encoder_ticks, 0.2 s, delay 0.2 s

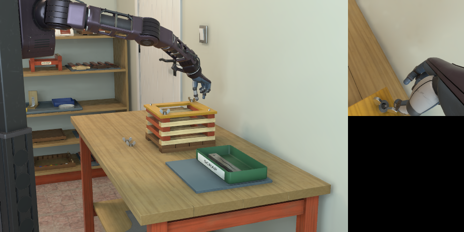R joints 77 40 -112 45 89 -26 23, 650 -357 165, 0 0 -100, 99 -13 0, 18, tips 12 20 104, 13 65 105, 5 36 63, -8 34 55, -18 33 50. Torso joints 795. Base. Camera -1029 -1426 544, 79 57 -23, 58 -81 -1
2928,2505,778,2564,3066,1749,2304,18,12,20,104,13,65,105,5,36,63,-8,34,55,-18,33,50,795,0,0,2048

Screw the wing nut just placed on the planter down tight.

2977,2544,686,2683,2967,1778,2468,27,9,12,105,13,65,105,5,37,62,-8,34,54,-18,33,49,795,0,0,2048
